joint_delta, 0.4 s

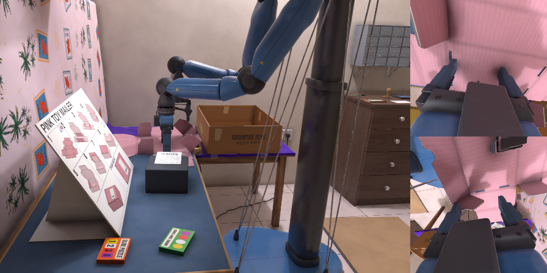R joints -7 4 102 0 -106 -83, 448 -169 88, -1 0 -100, 100 -1 -1, 84. L joints -29 22 65 0 -87 29, 505 -20 24, 1 0 -100, 0 -100 0, 93. Torso joints 756. Base. Camera 593 1256 467, -18 -94 -30, -98 18 3

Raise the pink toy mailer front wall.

R438395596485564558499 L502505464500529496501 T499 B500500500
